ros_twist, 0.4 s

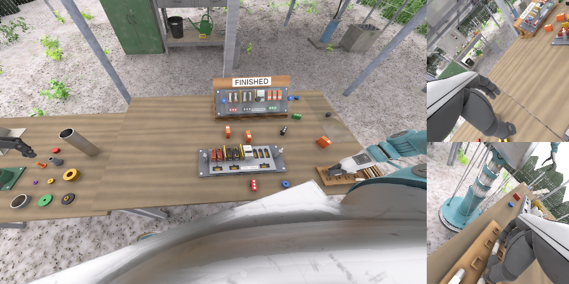R 156 -573 13, 0 0 -100, 18 98 0, 22, tips 16 20 106, 17 70 107, 6 43 74. L 388 401 263, 1 0 -100, -87 50 -1, 66, tips 15 -6 124, 21 -88 125, 4 -87 125. Base. Head -18 57. Camera 111 -21 587, 52 -17 -84, -31 -95 0

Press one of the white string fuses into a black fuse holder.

right_twist: {linear: {x: 0.004, y: 0.010, z: 0.077}, angular: {x: 0.00, y: 0.00, z: 0.05}}
right_gripper: {position: 0.014}
right_thumb: {thumb_x: 0.003, thumb_y: 0.008, thumb_z: -0.002}
right_index: {index_x: 0.002, index_y: -0.007, index_z: -0.001}
right_middle: {middle_x: 0.000, middle_y: 0.000, middle_z: -0.009}
left_twist: {linear: {x: 0.000, y: 0.000, z: 0.000}, angular: {x: 0.00, y: 0.00, z: 0.00}}
left_gripper: {position: 0.066}
left_thumb: {thumb_x: 0.000, thumb_y: 0.000, thumb_z: 0.000}
left_index: {index_x: 0.000, index_y: 0.000, index_z: 0.000}
left_middle: {middle_x: 0.000, middle_y: 0.000, middle_z: 0.000}
cmd_vel: {linear: {x: 0.000, y: 0.000}, angular: {z: 0.000}}
head: {pan: 0.00, tilt: 0.00}
